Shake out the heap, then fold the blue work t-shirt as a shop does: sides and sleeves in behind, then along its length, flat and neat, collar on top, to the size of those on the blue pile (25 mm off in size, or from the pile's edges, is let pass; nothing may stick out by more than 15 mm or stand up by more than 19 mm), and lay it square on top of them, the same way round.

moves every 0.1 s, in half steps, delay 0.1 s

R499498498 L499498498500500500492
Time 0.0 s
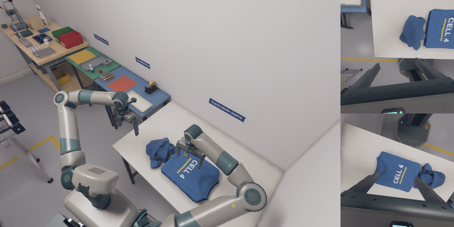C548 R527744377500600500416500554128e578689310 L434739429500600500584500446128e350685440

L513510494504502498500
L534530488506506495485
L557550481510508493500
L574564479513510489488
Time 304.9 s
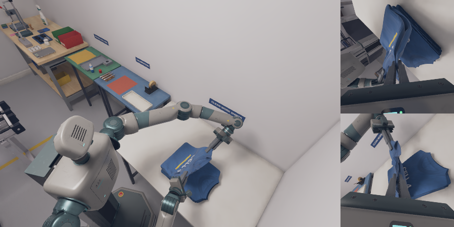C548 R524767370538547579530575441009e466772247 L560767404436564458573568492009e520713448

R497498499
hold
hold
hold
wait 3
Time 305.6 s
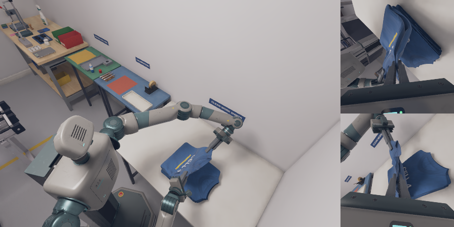C548 R524767370538548579530575441009e465773248 L560767404436564458573568492009e519713448

hold
R496498500 L495498498501500502500
R494498501 L491498500 B501500499
R490498503 L487498502 B503500499
R488498503 L485498505500498500500 B505500498
R485498505 L484498508 B506500498
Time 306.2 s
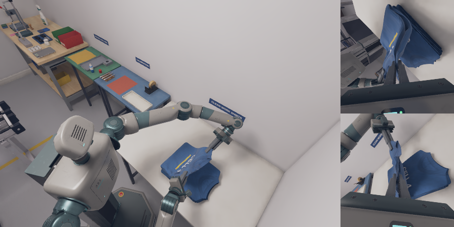C548 R524767370538547579530575441009e466773248 L560767404435564458573568492009e520713448

R481498507500498500500 L480498510 B507500497
R476496510 L474496511500498500500 B508500497
R474496511500498500500 L470496512 B509501497
R470498512 L468496516 B510501496
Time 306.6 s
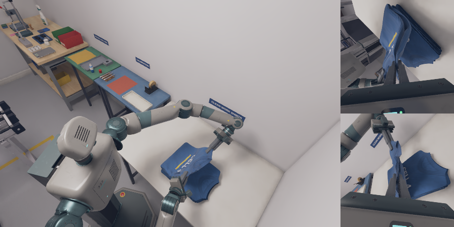C548 R525767370538548579530575441009e467774247 L560768404435564458573568492009e521713452

R469498515500498500500 L467496519500498500500 B511500495
R465498515 L462498518501496502500 B512500495
R464498513501496502500 L460496519 B513500495
R461498517e498508510 L457498521 B514500495
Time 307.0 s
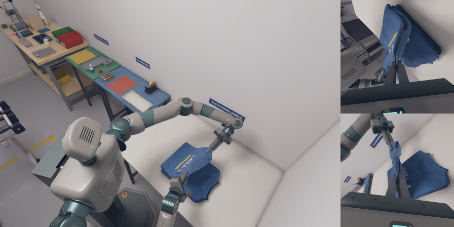C548 R525767369538548579530575441009e470776247 L560767404436564458573568492009e523713457

R459498520500496500500e499508512 L456498524500498500500 B514500495
R457498521e498510514 L456498524500496500500 B515501494
R455498522500496500500 L452496526 B516501494
R455498522 L452496526498496501500 B516500494
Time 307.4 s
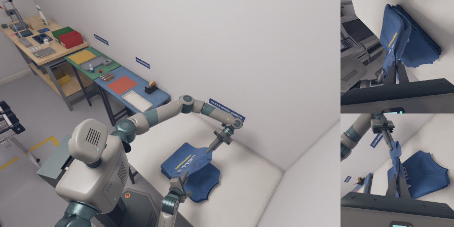C548 R525767369538548579530575441009e473777247 L560768404436564458573568492009e525712463

R455498522 L451496526 B516500494
R452498521502496499500 L450496525501496502500 B517500493
R452498521 L449496527 B517501493
R453498523500496500500 L449498527501496502500 B517501493
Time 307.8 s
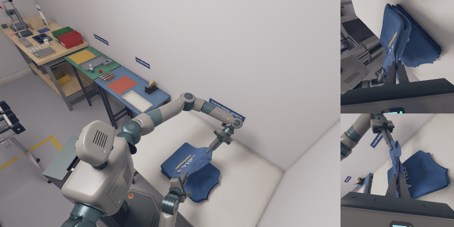C548 R525767369538547579530575441009e477780248 L560767404435564458573568492009e527712467

R453498523e499510521 L449498527500496500500 B517500493
R451498524501496502500 L449496527 B517500494
R452498521 L451496526500496500500 B516500494
R454498520500496500500 L451496526 B516501493
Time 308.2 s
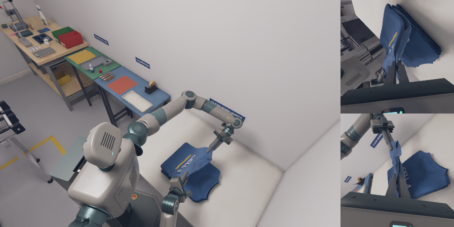C548 R525767369538547579530575441009e481783248 L560767404436564458573568492009e529711471

R455498522500496500500 L451498526 B516500493
R457498521 L452498526501498502500 B515500494
R459498520500496500500 L456498524501496502500 B515500495
R458496518 L457496521 B514501495
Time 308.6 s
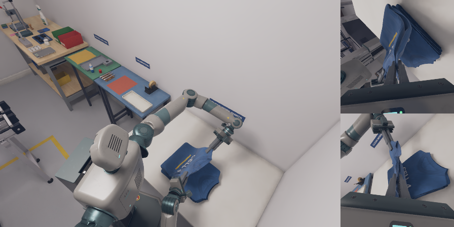C548 R525767369538547579530575441009e484785249 L560768404435564458572568491009e531710474

R462498518e498508519 L460496522 B513501495
R464498518500498500500 L461498521500498500500 B512500495
R468498516 L464496518 B511500496
R470498512501498502500 L468496516500498500500 B510500496
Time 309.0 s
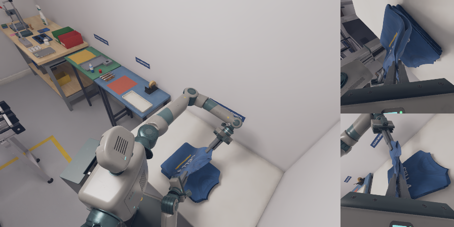C548 R524767370538548579530575441009e488787250 L560768404435564458573568491009e532709476

R472498511 L471496514500498500500 B509500496
R474498511500498500500 L473498513 B508500497
R478498509 L477498511 B507501497
R481498507500498500500 L480498510500498500500 B506501498
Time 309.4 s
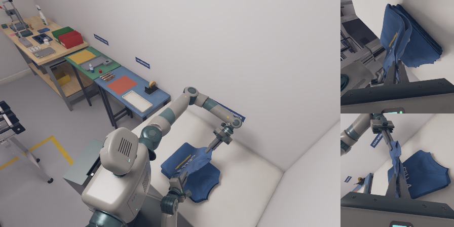C548 R524767370538548579530575441009e489789251 L559767404435564458573568491009e532708477

R485498505 L484498508 B505500498
R488498503 L487498504
L489496501 B502500499
hold
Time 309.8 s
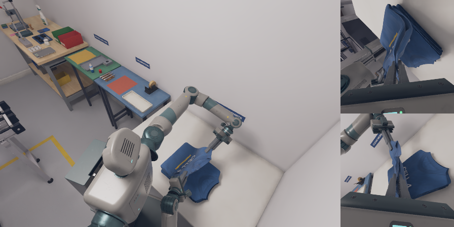C548 R524767370538548579530575441009e490790252 L559768404435564458573568491009e532707478

R496498500
hold
hold
hold
hold
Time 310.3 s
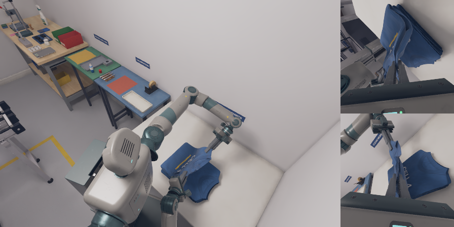C548 R524767370538548579530575441009e490790252 L559767404435564458573568491009e532707478

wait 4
R500502496501500502500 L500502496503500501500
R505508491502502504500 L504508494504500503500
R510516488504502507500 L510514488504500505500
R513522485504502509500 L514520487507500505500
R514526484505502511500 L514524484508500507500
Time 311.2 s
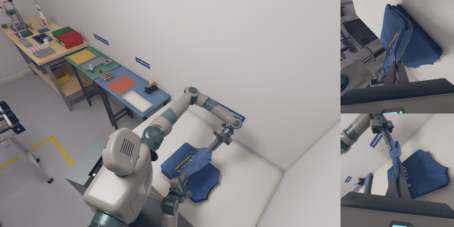C548 R525769369538548579528576441009e489790251 L560769404435563458572569492009e534708477

R515528481505504511500 L516528483509498509500
R515528481505504511500 L515528481509498509500
R515530481505504511500 L515530481511498508500
R515530481505502511500 L515530481510500506500
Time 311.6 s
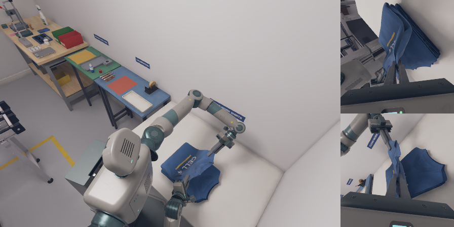C548 R527773367536548580523579443009e485791246 L563773401432562461569572495009e540711472

R515530481506502513500e486498471 L515530481510500506500
R514530480506504513500e488496470 L515528481509500509500
R514530480504504513500e488498475 L514530482509500509500
R513530480504504513500e485498478 L514530482509500509500
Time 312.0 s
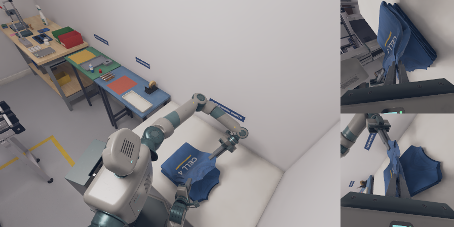C548 R531779363534548581515582445009e482791241 L566779398429560464565576500009e546714467

R514530482504502513500 L512530483509500509500
R512532483506502513500 L512530483509500509500
R512532483506502513500 L512532483509500509500
R511532481508502512500 L514532482508500512500
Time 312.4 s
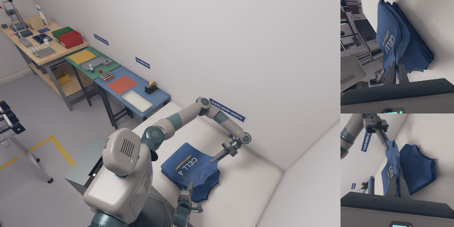C548 R534785360531548582508585447009e479791237 L569785395425558467560580504009e552718461

R512532483508502512500 L512532483509500513500
R511532481510502511500 L512532483509500513500
R512532483511502513500 L510532484509500513500
R510534484512502512500 L510532484507500514500
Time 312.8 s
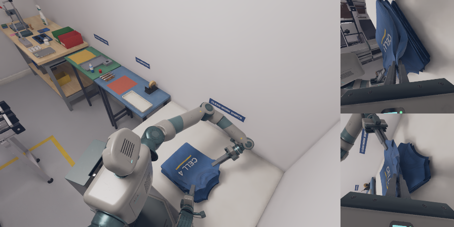C548 R536791358529546584501587451009e476791234 L572791392421553470554584507009e557723453

R510534484512502512500 L510532484507500514500
R510534484512502510500 L508532485507500514500
R508530485512500510500e494492478 L508530485507500514500
R507524488509500509500 L505526488508500512500
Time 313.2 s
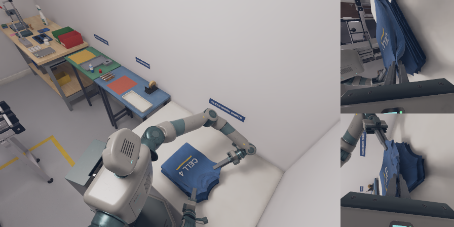C548 R539797355526542587495590458009e472792231 L574797390416547472546588511009e562728445

R505518488508500507500 L504518489506502508500
L501510493
R498504496 L498504496501500502500
hold
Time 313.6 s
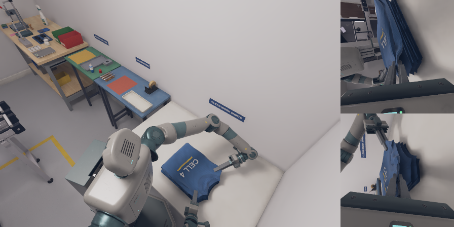C548 R540801353524539589490592462009e471791228 L575801388414543474541590513009e565732438

hold
hold
hold
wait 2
L500498500
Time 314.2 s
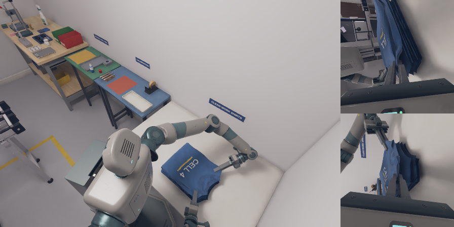C548 R540801353524539589490592462009e471791228 L575801388413543473540591513009e565733438

hold
hold
hold
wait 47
R497496499500500500508 L497494499500500500510
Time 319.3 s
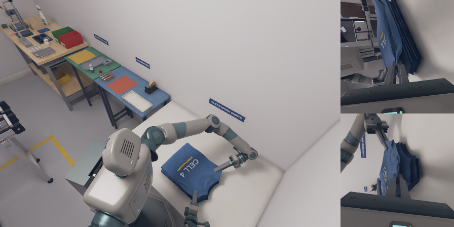C548 R540801353524539589490592462009e471791228 L576801388413542473540591513009e565733437

R497494499500500500515 L497492499500500500514
R497492499 L497490499
R497492499500500500505 L497492499500500500505
R497492499 L497492499
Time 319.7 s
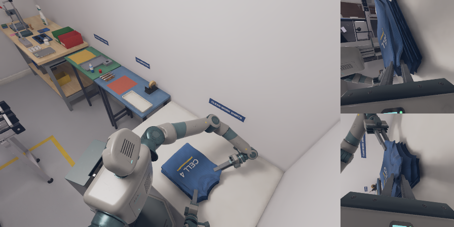C548 R540800353524539589490592462024e471791228 L576800388413542473540591513023e565733438

R497494499
R497494495 L502494499
R495496489 L507496501
R494498483 L512498503
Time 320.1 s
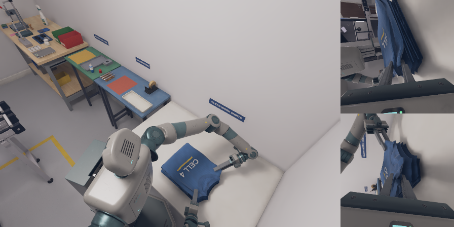C548 R540800353524539589490592462029e472790228 L576800388413542473540591513028e565732438

R491498478 L518498505501500497500
R490498476 L521498506
R489498474 L523496506
R489500474 L523498506501500497500
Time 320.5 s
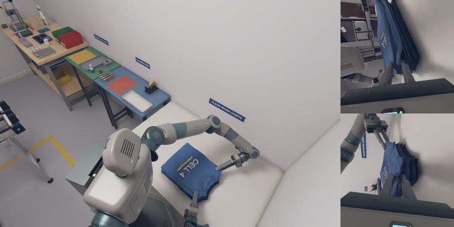C548 R539799350524539589490592462029e470790225 L579800389414543473541590514028e566732436

R489500474 L523498506
R489498474 L521498507502500495500
R489498474 L521498506
R491498473 L521496507503500492500
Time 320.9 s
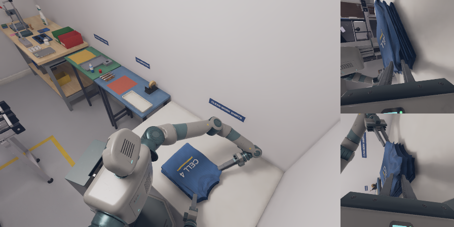C548 R538800346524539589490592462029e468788221 L583800390414544473542590514028e568733432

R489498474e492486475 L523498506503500492500
R489498474e494486474 L523496506505500491500
R489498474 L523498506503502492500
R492498475 L521496506502502490500
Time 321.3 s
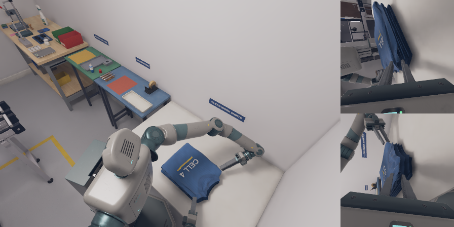C548 R536800341524539589490592462029e466786217 L588800392416548474546588515028e569732430

R492498475 L521496506502500490500
R491498478 L518496505503500492500
R491498482 L513498505504500494500
L507498501
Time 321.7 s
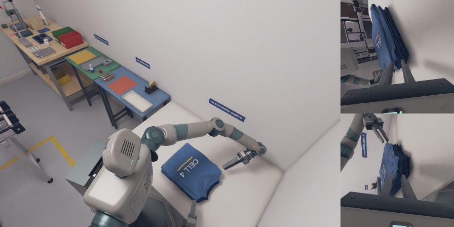C548 R536800337524539589490592462029e464785214 L592799393419553475550585516028e570730429

L503498501501500497500
hold
hold
hold
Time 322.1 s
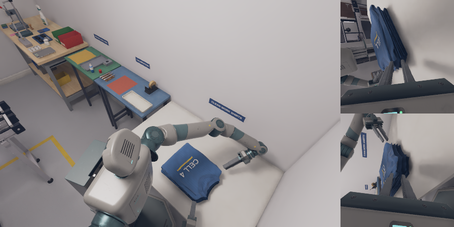C548 R535800335524539589490592462029e463784212 L593800393420554476552584517028e570730428

hold
L497484499504498494500e498480514
L498472501507494488504e493462539
L500454504512490479500
